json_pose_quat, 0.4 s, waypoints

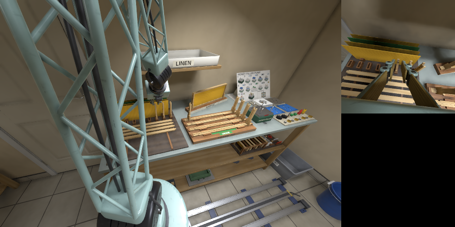R -129 -567 210, -1 -64 -77, -100 2 0, 24. Base. Head -106 37. Camera -44 126 629, -22 -77 -60, -96 27 0
{"arm": {"position": [-0.129, -0.567, 0.210], "rotation": [0.243, 0.659, -0.670, 0.239], "gripper": 0.024}, "base": [0.000, 0.000, 0.000], "head": [-1.846, 0.647]}

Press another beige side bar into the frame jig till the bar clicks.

{"arm": {"position": [-0.130, -0.602, 0.159], "rotation": [0.244, 0.660, -0.670, 0.239]}}
